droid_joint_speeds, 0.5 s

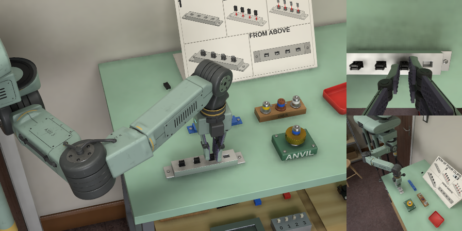R joints 86 101 -83 106 -77 94 -55, 632 -257 49, 0 0 -100, 97 -26 0, 14. Torso joints 569. Base. Camera 86 -1140 1121, 33 66 -67, 88 -47 -3

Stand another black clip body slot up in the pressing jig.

[-0.01, 0.00, -0.01, 0.00, -0.01, 0.00, 0.01, 0.76, 0.000, 0.000, 0.000, 0.000]
